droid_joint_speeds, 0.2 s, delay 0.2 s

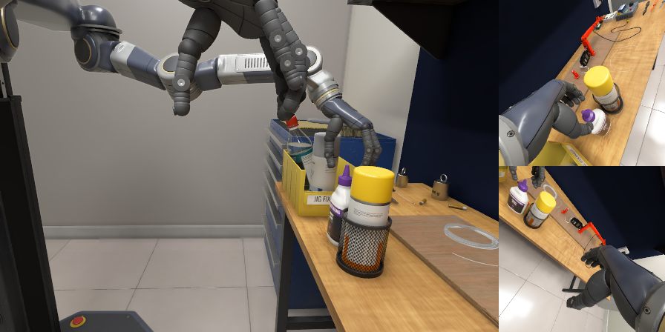R joints 69 76 -50 106 57 -101 12, 470 -392 313, -1 -23 -97, 100 0 -1, 85, tips 15 -4 124, 21 97 125, 4 97 125, -13 97 122, -28 97 106. L joints -28 81 46 19 -23 -59 -25, 704 -110 181, -4 -14 -99, -81 58 -5, 49, tips 15 -15 124, 21 -79 125, 4 -79 125, -12 -79 122, -27 -81 109. Torso joints 536. Camera 471 -680 331, 5 96 -27, 100 -4 3

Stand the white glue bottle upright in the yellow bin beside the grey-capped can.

[0.00, 0.00, 0.00, 0.00, 0.00, 0.00, 0.00, 0.11, 0.000, 0.000, 0.000, 0.000, 0.000, 0.000, 0.000, 0.000, 0.000, 0.000, 0.000, 0.000, 0.000, 0.000, 0.000, 0.02, -0.04, 0.00, -0.08, 0.01, 0.10, -0.01, 0.50, 0.000, 0.000, 0.000, 0.000, 0.000, 0.000, 0.000, 0.000, 0.000, 0.000, 0.000, 0.000, 0.000, 0.000, 0.000, 0.000]
